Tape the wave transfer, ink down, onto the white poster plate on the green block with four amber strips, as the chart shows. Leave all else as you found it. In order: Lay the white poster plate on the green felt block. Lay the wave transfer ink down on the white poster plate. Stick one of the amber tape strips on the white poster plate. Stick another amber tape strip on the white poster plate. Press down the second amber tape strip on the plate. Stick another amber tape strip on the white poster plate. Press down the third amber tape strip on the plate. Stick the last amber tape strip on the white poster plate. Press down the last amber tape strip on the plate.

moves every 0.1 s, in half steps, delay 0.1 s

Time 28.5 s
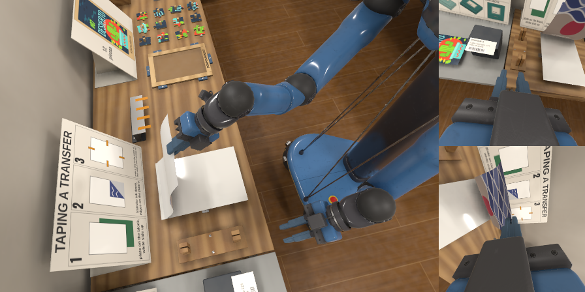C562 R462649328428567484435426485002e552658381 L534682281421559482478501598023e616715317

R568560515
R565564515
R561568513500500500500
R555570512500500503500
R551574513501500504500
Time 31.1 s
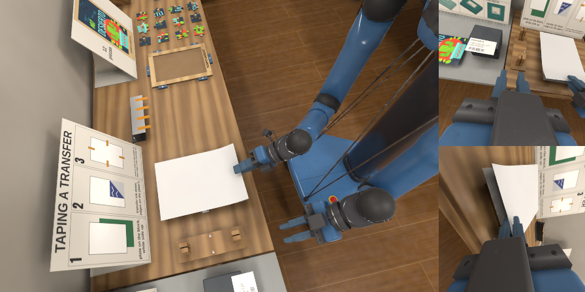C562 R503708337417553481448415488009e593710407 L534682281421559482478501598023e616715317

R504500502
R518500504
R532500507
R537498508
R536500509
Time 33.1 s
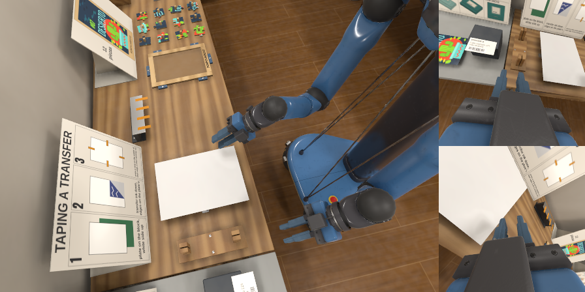C562 R483697361420557482440425528024e583709412 L534683281421559482478501598023e616715317

R409500551465526488500
R409500551463526490500
R409500551463528490500
R410500552462530488500
R409500551460530489500
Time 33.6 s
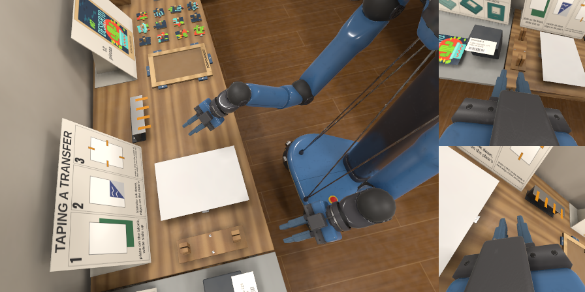C562 R457698375422560482445448566024e568702415 L534682281421559482478501598023e616715317

R409500551461530491500
R409500551460532492500
R410498550460532492500
R417498545463530492500
R428498540467526494500
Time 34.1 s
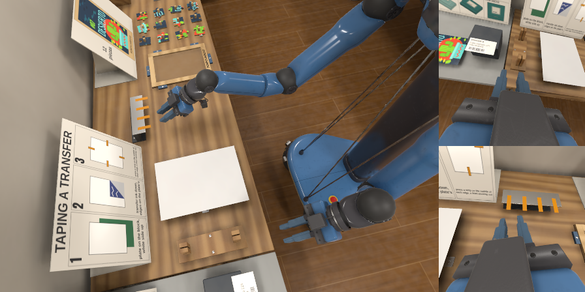C562 R432698389422560482466483593024e552691420 L534682281421559482478501598023e616715317

R448500527476520497500
R467500516484512499500
R485498506493506500500
hold
hold
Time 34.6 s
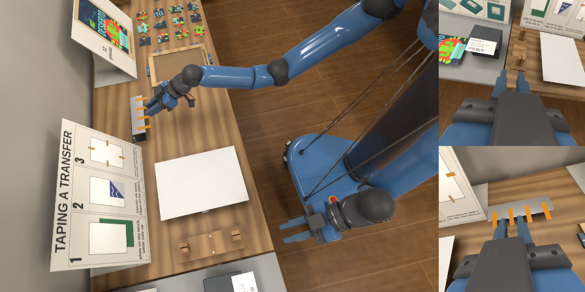C562 R421698395421559483479500598024e544682422 L534682281421559482478501598023e616715318

hold
R500500500
hold
R496504498
R492512496
R488518494502498499500
R485522493
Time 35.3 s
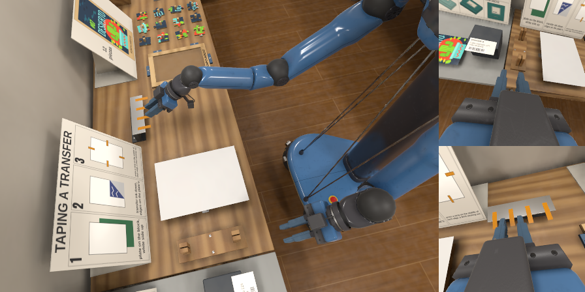C562 R420699394421558483479500598024e543681422 L534682281421559482478501598023e616715317

R487518495
R489514498
R494510499
hold
hold
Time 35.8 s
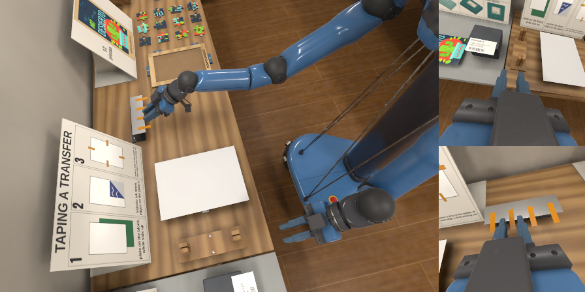C562 R417704393421559483478499598024e541678421 L534682281421559482478501598023e616715317

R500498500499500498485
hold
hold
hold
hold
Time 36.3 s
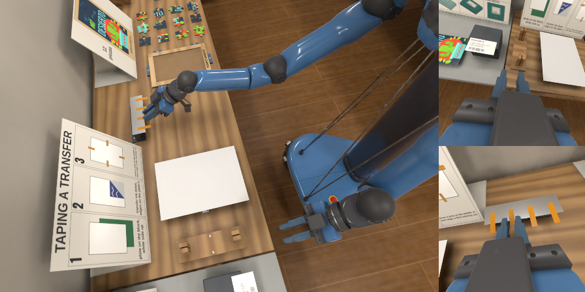C562 R417704393422560482478500598012e541677422 L534682281421559482478501598023e616715317

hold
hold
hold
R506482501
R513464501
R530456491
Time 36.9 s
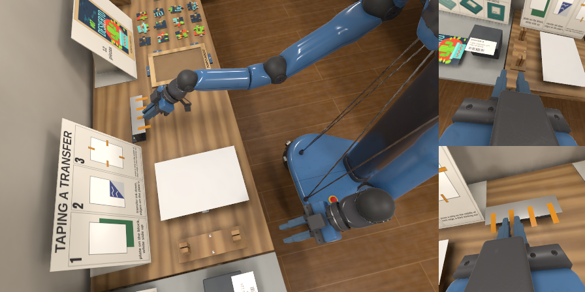C562 R418701393422560482478500598012e541678422 L533683281421559482478501598023e616715317

R548464478503498500500
R566482462504496499497
R582498449503494498500
R588504444503496498500
R588504444503496498500
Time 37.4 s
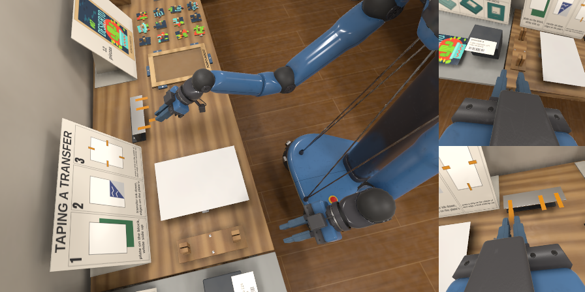C562 R435696384423561481475498597012e549688419 L534683281421559482478501598023e616715317

R588504444
R590504443502498499500
R590504443502498499500
R588504444
R588504444501500502500
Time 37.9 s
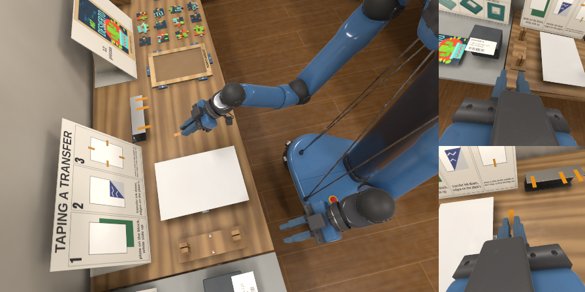C562 R459696369424562481473496596012e564699413 L534682281421559482478501598023e616715317

R588504444
R588502444
R588502444498502501500
R586502445
R586504445498502501500
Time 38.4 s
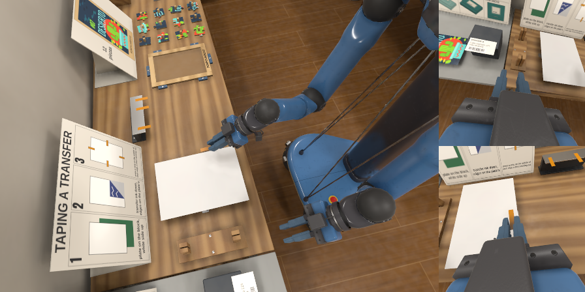C562 R484697354422560482474496597012e578705409 L534682281421559482478501598023e616715317

R586502445496504501500
R585504447494504502500
R572522456
R554536466498502501500
R530544481497502500500
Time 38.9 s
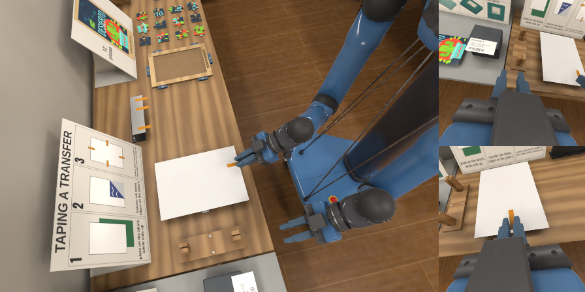C562 R505701340421559482477499597012e590709405 L534682281421559482478501598023e616715317

R510544493
R500526500
R500508500
R500500500
hold
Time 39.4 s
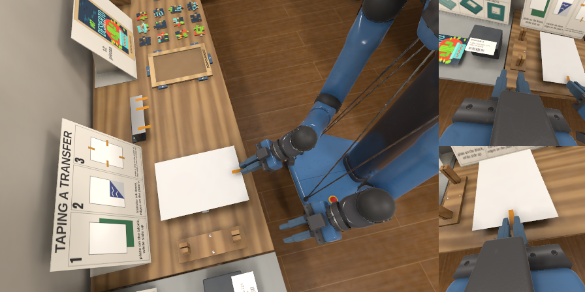C562 R508708338421559482478500597012e594711408 L534682281421559482478501598023e616715317

hold
R500504500
R500510500
R500512500
R501512502500498500510
hold
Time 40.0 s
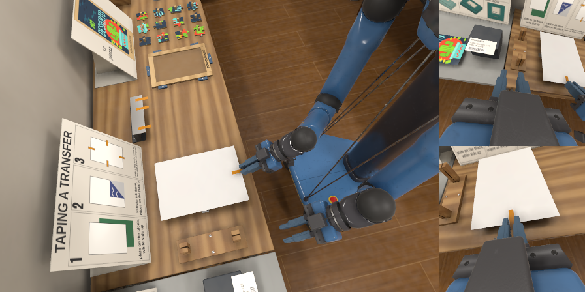C562 R508710338421559482477500597012e594711408 L534682281421559482478501598023e616715317

hold
hold
R500498500
R499484498
R496472498500500500479
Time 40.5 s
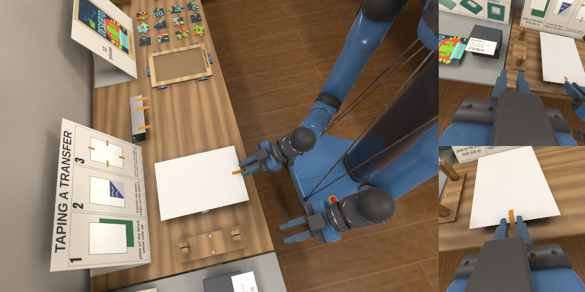C562 R508710339421559481477500597022e594712409 L534682281421559482478501598023e616715317

R485476496
R472488495
R468498493
R471504494
R483510497
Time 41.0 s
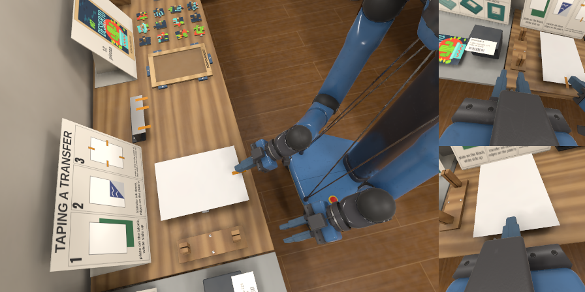C562 R503706337421559481477500597000e591709405 L534682281421559482478501598023e616715317

R494514499
R500514500
R500512500
R500508500
R501502502
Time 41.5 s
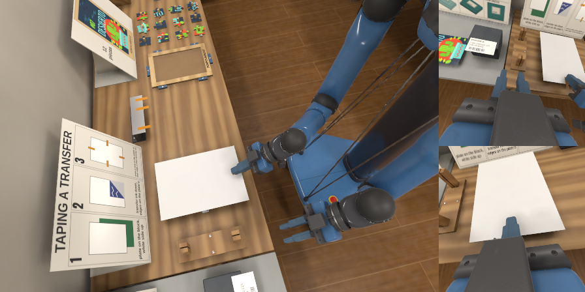C562 R500709337421559481477500597000e590709406 L534682281421559482478501598023e616715317

R501492502
R500478500
R500466500
R500468500
R500480500
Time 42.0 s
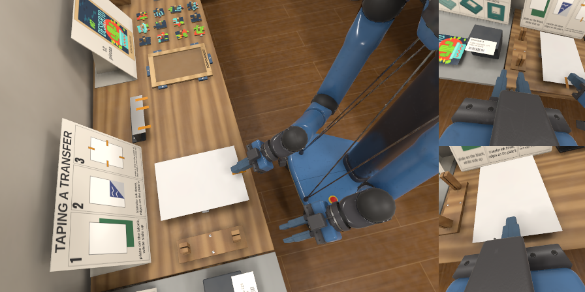C562 R501705337421559481477500597000e589708404 L534683281421559482478501598023e616715317

hold
hold
hold
R500496500 L500496500
R502488499e502488499 L500488500e500490500
R502478499e502476499 L500478500e501478502
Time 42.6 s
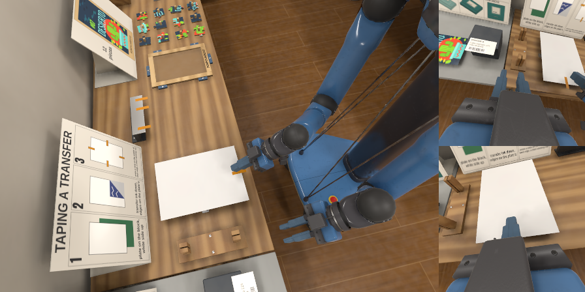C562 R501703337421559481477500597000e588708404 L534682281421559482478501598023e616715317

R500468500e501466502 L503468500e504466502
R501458502e500460500 L503458500e500460500
R501448502e498456497 L500448500e494456495
R500448500e497456495 L500448500e491456494
R500454500e499458498 L500454500e496458498
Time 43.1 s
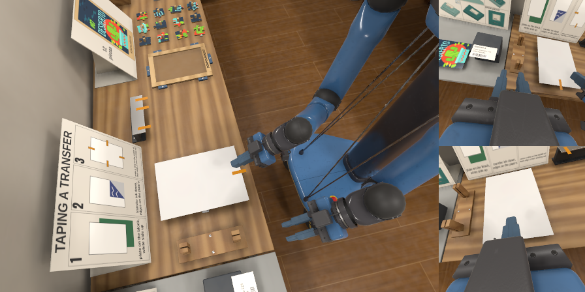C562 R501692337421559481477500597000e588698403 L534672281421558482478501598023e615705317

R500460500e500458500 L500460500e500460500
R500460500e500460500 L500460500e500460500
R500462500e500460500 L500462500e501460502
R500460500e500460500 L500460500e501460502
R501458502e500460500 L501458502e500460500
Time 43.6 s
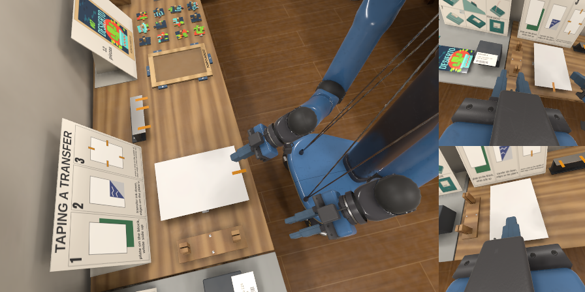C562 R501681337421559481477500597000e588687403 L534660281421559482478501598023e614694316

R501460502e500460500 L501460502e501460502
R500462500e500460500 L500462500e501460502
R500462500e500460500 L500462500e501460502
R500458500e500460500 L500458500e500460500
R500458500e500460500 L500458500e500460500
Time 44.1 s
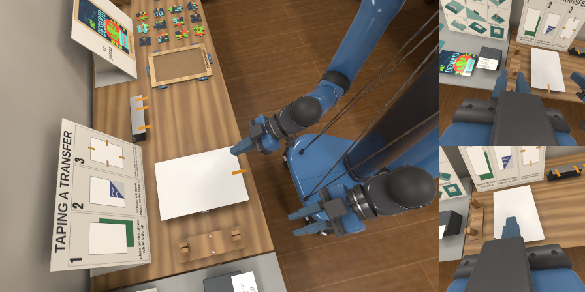C562 R501670337421559481477500597000e588676403 L534649281421559482478501598023e615682317

R500458500e500460500 L500458500e500460500
R500462500e500460500 L500460500e501460502
R500462500e501460502 L500462500e504460502
R501468502e502462503 L501468502e509462506
R501478502e502470503 L501478502e510472507
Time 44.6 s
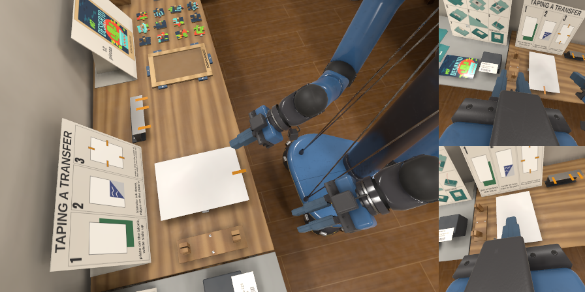C562 R501659337421559481477500597000e588664403 L533638281421559482478501598023e615671317

R500490500
L500498500
hold
R500498500
hold
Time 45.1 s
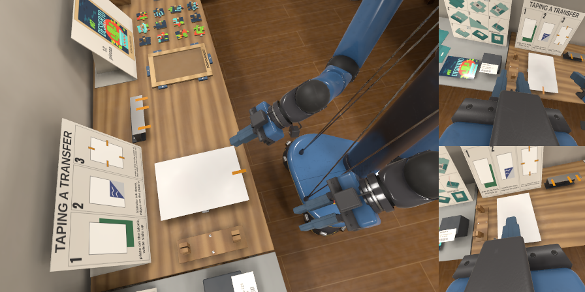C562 R501656337421559481477500597000e588661404 L534636281421559482478501598023e616668318

hold
B502501500
B506502500
B511503499
B516503499
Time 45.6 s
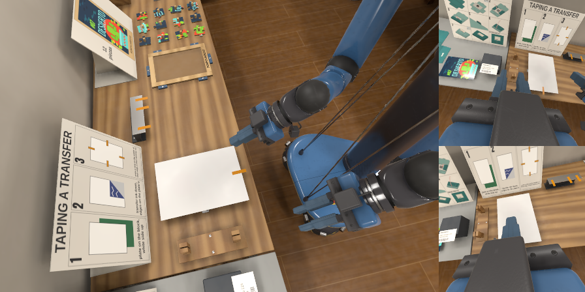C562 R500655336421559481477500597000e588661403 L533635281421558482478501598023e615668317

B520504498
B524505498
B528506498
B531507498
B533507497
